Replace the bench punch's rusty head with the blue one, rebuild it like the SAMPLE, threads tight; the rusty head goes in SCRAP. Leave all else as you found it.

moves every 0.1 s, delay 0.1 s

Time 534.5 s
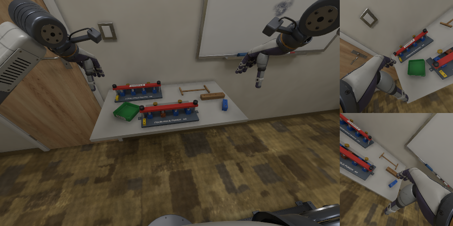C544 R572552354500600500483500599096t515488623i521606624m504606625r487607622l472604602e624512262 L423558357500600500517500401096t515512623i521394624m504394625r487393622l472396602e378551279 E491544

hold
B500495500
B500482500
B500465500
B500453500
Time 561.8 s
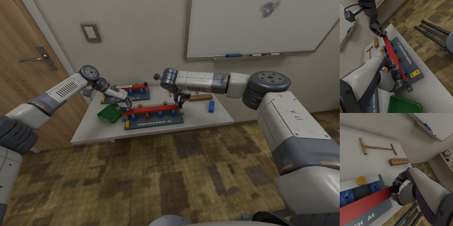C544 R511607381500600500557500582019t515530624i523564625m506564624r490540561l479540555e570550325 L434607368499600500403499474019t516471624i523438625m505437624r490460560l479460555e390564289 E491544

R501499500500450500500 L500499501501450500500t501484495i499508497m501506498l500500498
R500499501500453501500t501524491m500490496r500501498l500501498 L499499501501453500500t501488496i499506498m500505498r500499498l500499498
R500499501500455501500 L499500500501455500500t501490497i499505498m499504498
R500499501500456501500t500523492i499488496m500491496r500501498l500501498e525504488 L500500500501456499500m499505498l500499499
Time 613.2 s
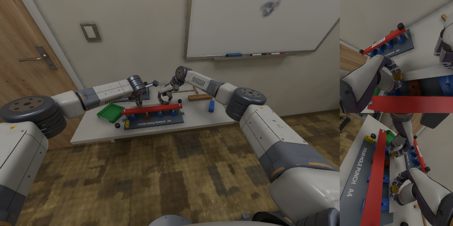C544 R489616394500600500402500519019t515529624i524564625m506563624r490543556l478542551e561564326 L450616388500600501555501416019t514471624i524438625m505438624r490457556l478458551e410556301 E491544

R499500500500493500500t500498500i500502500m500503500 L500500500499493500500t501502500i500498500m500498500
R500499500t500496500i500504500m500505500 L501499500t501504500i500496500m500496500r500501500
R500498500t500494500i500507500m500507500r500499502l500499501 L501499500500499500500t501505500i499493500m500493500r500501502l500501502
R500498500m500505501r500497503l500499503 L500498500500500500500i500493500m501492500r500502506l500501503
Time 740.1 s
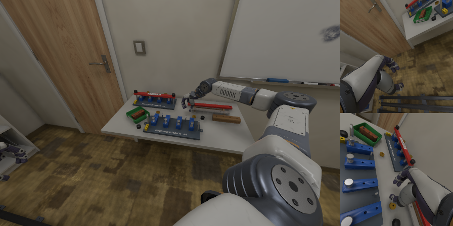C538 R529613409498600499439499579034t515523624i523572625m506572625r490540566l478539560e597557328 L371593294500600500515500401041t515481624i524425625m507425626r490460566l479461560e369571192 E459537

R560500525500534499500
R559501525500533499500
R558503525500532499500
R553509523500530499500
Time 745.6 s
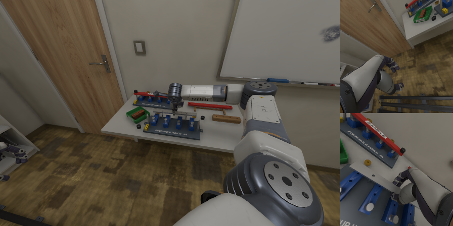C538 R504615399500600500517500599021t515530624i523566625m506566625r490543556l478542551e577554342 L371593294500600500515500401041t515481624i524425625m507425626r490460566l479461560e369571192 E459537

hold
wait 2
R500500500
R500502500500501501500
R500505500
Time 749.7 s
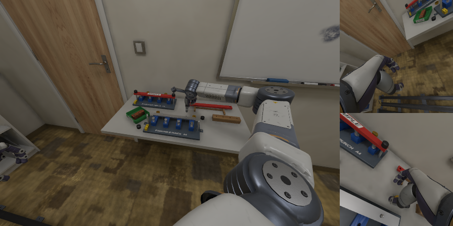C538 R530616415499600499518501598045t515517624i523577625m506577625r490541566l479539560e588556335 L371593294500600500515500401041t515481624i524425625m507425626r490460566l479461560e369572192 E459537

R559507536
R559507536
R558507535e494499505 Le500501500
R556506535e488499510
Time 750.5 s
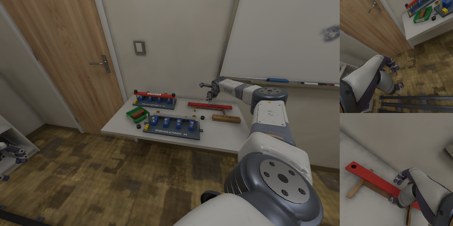C538 R574621442499600500518500598045t515517624i523577625m506577625r490541566l479539560e585557338 L371593294500600500515500401041t515481624i524425625m507425626r490460566l479461560e369572192 E459537

R501500501
hold
hold
hold
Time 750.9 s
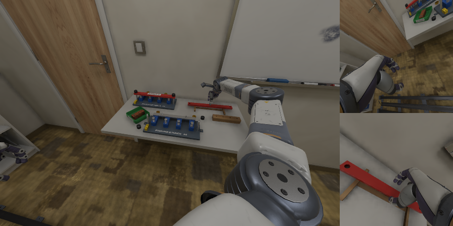C538 R576621443500600500518500598045t515517624i523577625m506577625r490541566l479539560e584557339 L371593294500600500515500401041t515481624i524425625m507425626r490460566l479461560e369572192 E459537

R501505500
R501510500500499499500
R501516500
R500518501500499500500
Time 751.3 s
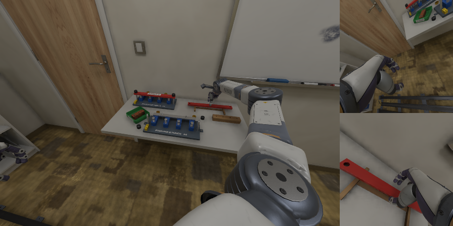C538 R576624443500600500517500599045t515517624i523577625m506577625r490541566l479539560e583558339 L371593294500600500515500401041t515481624i524425625m507425626r490460566l479461560e369572192 E459537

R500516500
R500511500
R500506500
hold
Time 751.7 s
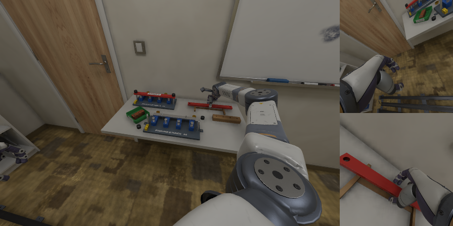C538 R576630443500600500516500599045t515517624i523577625m506577625r490541566l479539560e582560340 L371593294500600500515500401041t515481624i524425625m507425626r490460566l479461560e369572192 E459537

hold
Rt500507500i500494500m500495500
Rt500513500i500488500m500489500
Rt500512500i500488500m500489500
Rt500511500i500488500m500488500
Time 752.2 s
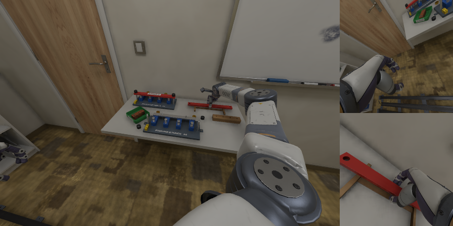C538 R576630443500600500516500599034t515523625i523571626m506572625r490541566l479539560e581560340 L371593294500600500515500401041t515481624i524425625m507425626r490460566l479461560e369572192 E459537

Rt500503499i500498499m500500499
Rt501511497i499496498m500498498r500500498l500501498
Rt502518494i499494497m500496497r500500497l501500497
Rt502518495i499492498m500494498r500500497l501500497
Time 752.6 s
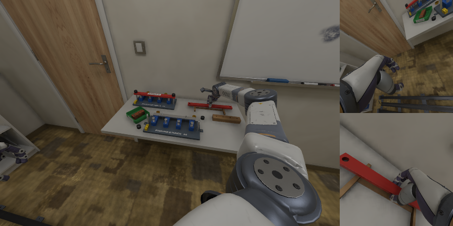C538 R576630443500600500516500599028t515525625i524568626m506569625r490541565l479539559e582560340 L371593294500600500515500401041t515481624i524425625m507425626r490460566l479461560e369572192 E459537

R500499500t501518495i499489497m500491497r500500497l501501497
R500494500r500500497l501500498
R500489500r500500497l500500498
R500486500r500500497l500500498
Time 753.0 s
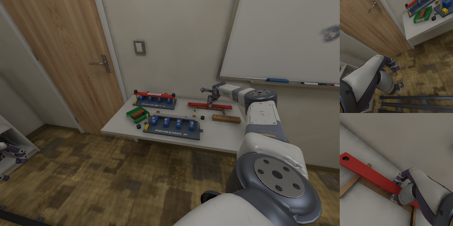C538 R576630443500600500516500599027t515526624i524568625m506569625r490541561l479540555e582560340 L371593294500600500515500401041t515481624i524425625m507425626r490460566l479461560e369572192 E459537

R500486499
R500490500t502518495r500501497l500501498
R500496500
hold
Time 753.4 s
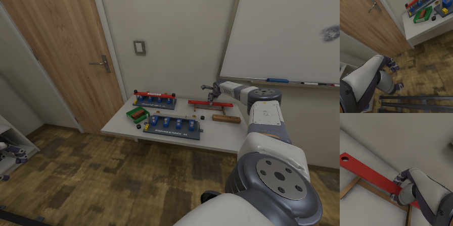C538 R576625443500600500516500599027t515526624i524568625m506569625r490541558l479540553e583559339 L371593294500600500515500401041t515481624i524425625m507425626r490460566l479461560e369572192 E459537

Rr499501499l500501499
R500498500
R498489498
R495478497
R491462493
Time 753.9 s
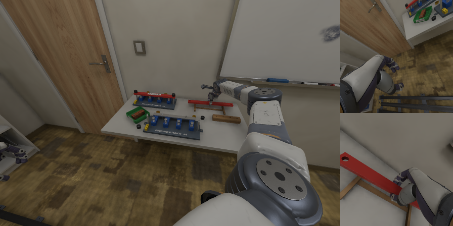C538 R576623443500600500516500599027t515526624i524568625m506569625r490542556l478541551e584558338 L371593294500600500515500401041t515481624i524425625m507425626r490460566l479461560e369572192 E459537

R487450489
R478452482
R468463474
R458480466499501500500
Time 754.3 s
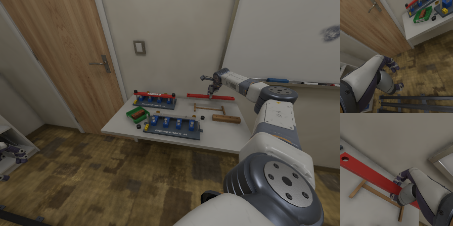C538 R570606439500600501516499599027t515526624i524568625m506569625r490542556l478541551e589555334 L371593294500600500515500401041t515481624i524425625m507425626r490460566l479461560e369572192 E459537

R451492461t503518495r500501499
R446499457499501500500
R444501456
R444501455499501500500
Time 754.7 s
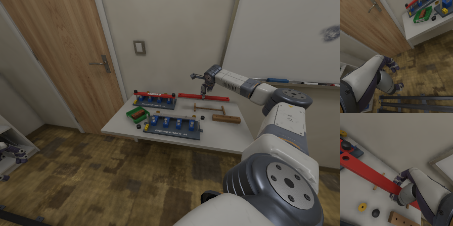C538 R551601423500600501518499598027t516526624i524568625m506568625r490543556l478541551e595556330 L371593294500600500515500401041t515481624i524425625m507425626r490460566l479461560e369572192 E459537

R445501456
R444501455499501500500e489494510 Le500501500
R444501456e484492513
R444500456499501501500e479490516
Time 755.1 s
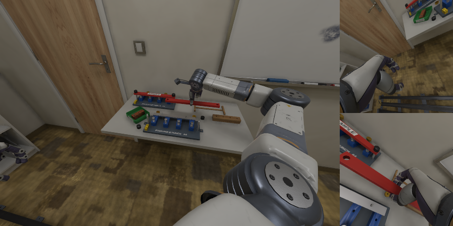C538 R529601405501600501519499598027t516526624i524568625m506568625r490543556l478541551e593555332 L371593294500600500515500401041t515481624i524425625m507425626r490460566l479461560e369572192 E459537

R446503457
R452506462499501500500
R462511469
R475512480
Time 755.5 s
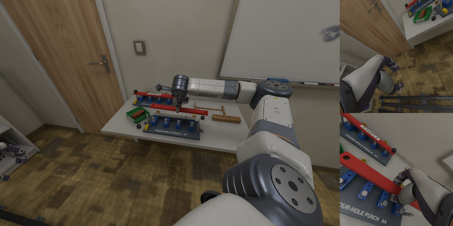C538 R508602388500600501521499598027t516526624i524568625m506568625r490543556l478541551e583551339 L371593294500600500515500401041t515481624i524425625m507425626r490460566l479461560e369572192 E459537

R488511490
R496506496
R499502499
hold
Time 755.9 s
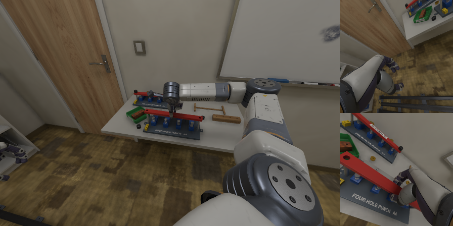C538 R501606382500600500521500598027t516526624i524568625m506568625r490543556l478541551e578551342 L371593294500600500515500401041t515481624i524425625m507425626r490460566l479461560e369572192 E459537

hold
hold
R501501500500499500500
R501502500500498500500
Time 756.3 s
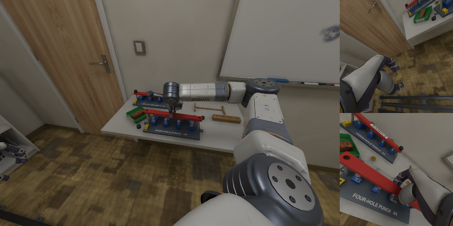C538 R501606382500600500521500598027t516526624i524568625m506568625r490543556l478541551e578551342 L371593294500600500515500401041t515481624i524425625m507425626r490460566l479461560e369572192 E459537

R501505500500498500500
R500506500500498500500
R500507500
R500505500
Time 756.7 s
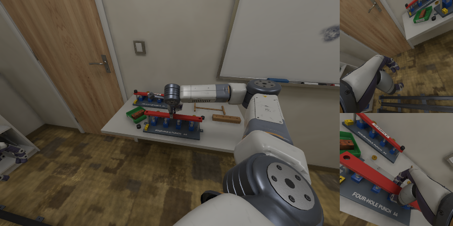C538 R501608382500600500518500598027t516526624i524568625m506568625r490543556l478541551e578552342 L371593294500600500515500401041t515481624i524425625m507425626r490460566l479461560e369572192 E459537

hold
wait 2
R500501500
R501503501
R500503501
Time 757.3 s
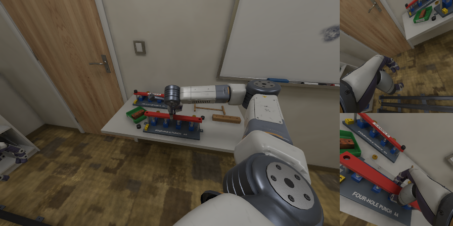C538 R501610382500600500518500598027t516526624i524568625m506568625r490543556l478541551e578552342 L371593294500600500515500401041t515481624i524425625m507425626r490460566l479461560e369572192 E459537

R499502501
R498501500
R498501499
R499500497500499500500
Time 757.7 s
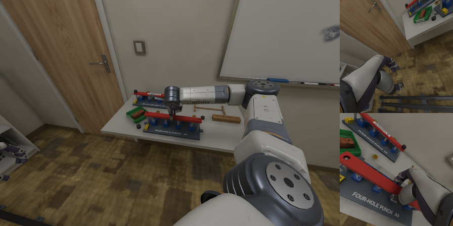C538 R501611383500600500518500598027t516526624i524568625m506568625r490543556l478541551e578553342 L371593294500600500515500401041t515481624i524425625m507425626r490460566l479461560e369572192 E459537

R500500496
R501500498
R502500499500501500500
R502500500
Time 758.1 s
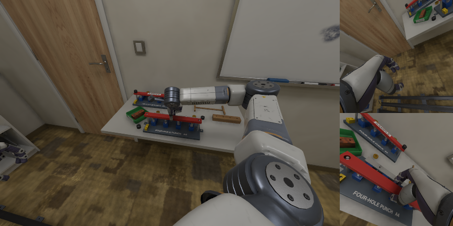C538 R501611382500600500517500599027t516526624i524568625m506568625r490543556l478541551e578553341 L371593294500600500515500401041t515481624i524425625m507425626r490460566l479461560e369572192 E459537

R501501502500501500500
R500502502t500518495
R499503500500500500500
R499505499
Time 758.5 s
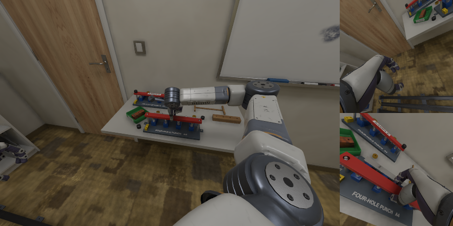C538 R501612383500600500518500598027t516526624i524568625m507568625r490543556l478541551e578553342 L371593294500600500515500401041t515481624i524425625m507425626r490460566l479461560e369572192 E459537

R500506499
R500504499
hold
R500500500
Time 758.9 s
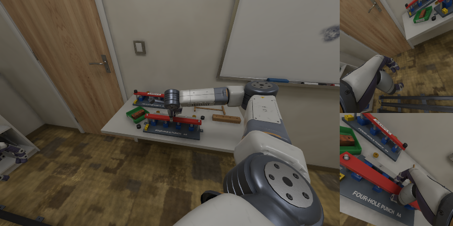C538 R501614382500600500518500598027t516526624i524568625m506568625r490543556l478541551e578554342 L371593294500600500515500401041t515481624i524425625m507425626r490460566l479461560e369572192 E459537

hold
R500500500t501513497i499492498m500494498
Rt500505499i499497499m500498499
Rt500499500i500501500m500501500
Rt500497500i500503500m500503500
Rt500495500i500505500m500505500
Rt500491500i500509500m500509500r500500503l500499502
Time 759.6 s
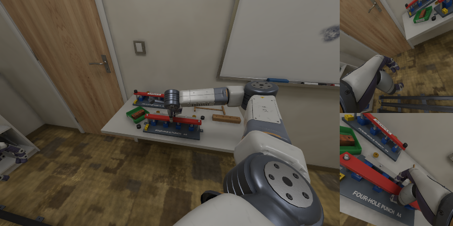C538 R501614382500600500518500598031t516524625i524570625m507570625r490543556l478541551e578554342 L371593294500600500515500401041t515481624i524425625m507425626r490460566l479461560e369572192 E459537

Rt499493500i500506500m500506500r500499504l501498505
Rr500498507l500499504
Rt500499500r500499504
Rr500501503l500500502
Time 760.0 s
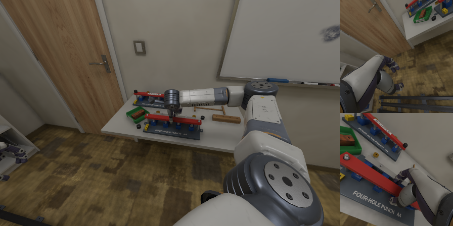C538 R501614382500600500518500598046t515516625i524577625m507577625r490541560l478540555e578554342 L371593294500600500515500401041t515481624i524425625m507425626r490460566l479461560e369572192 E459537

Rr500500502
R500497500r500500502
R500493500l501500502
R500487500r500500502
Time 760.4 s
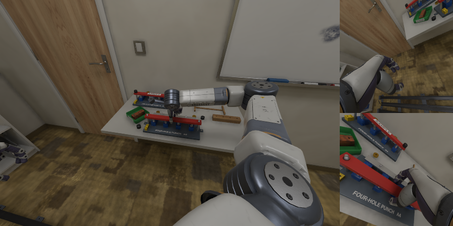C538 R501613382500600500518500598046t515516625i524577625m507577625r490541564l478540557e578554342 L371593294500600500515500401041t515481624i524425625m507425626r490460566l479461560e369572192 E459537

R501483500500499500500t500504500i499496500m500496500r500499502l501499502
R506482504t500505500i499497500m500498500r500499501
R515485511500498500500t500503500i500497500m500497500
R531491522500496500500t500506499i500497500m500497500
